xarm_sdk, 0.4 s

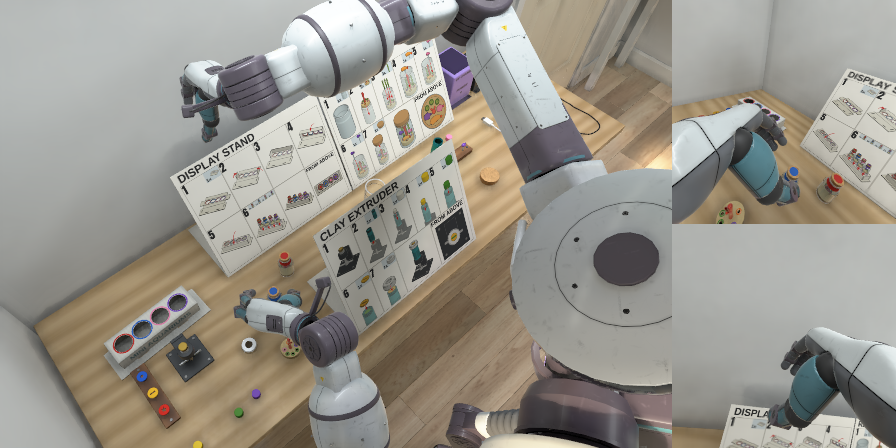R 809 -284 443, 34 -1 -94, 66 -71 24, 67, tips 21 14 153, 30 102 155, 6 102 155. L 618 -100 120, 29 -64 -72, -91 -41 0, 68, tips 21 -14 153, 30 -102 155, 6 -103 154. Base. Camera 311 347 1185, 18 -53 -83, -95 -32 0
right.set_servo_cartesian([808.9, -284.3, 443.0, 165.5, -13.8, 46.4])
right.set_gripper_position(482)
right.move_thumb(21.5, 14.1, 153.5)
right.move_index(30.1, 102.1, 154.6)
right.move_middle(5.9, 102.0, 154.6)
left.set_servo_cartesian([617.9, -100.2, 119.7, -179.9, -44.2, -66.0])
left.set_gripper_position(486)
left.move_thumb(21.4, -13.9, 153.0)
left.move_index(30.0, -102.0, 154.6)
left.move_middle(6.1, -102.8, 154.2)
base.move(0.0, 0.0, 0.0)

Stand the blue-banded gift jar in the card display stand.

right.set_servo_cartesian([808.9, -284.2, 443.0, 165.5, -13.7, 46.5])
right.move_thumb(21.5, 14.0, 153.4)
right.move_index(30.1, 101.9, 154.6)
right.move_middle(5.8, 102.0, 154.6)
left.set_servo_cartesian([622.0, -109.3, 102.7, -179.9, -44.2, -66.0])
left.set_gripper_position(401)
left.move_thumb(21.4, -20.9, 153.0)
left.move_index(30.0, -95.0, 154.6)
left.move_middle(6.1, -95.8, 154.2)
base.move(0.1, 0.0, 0.0)
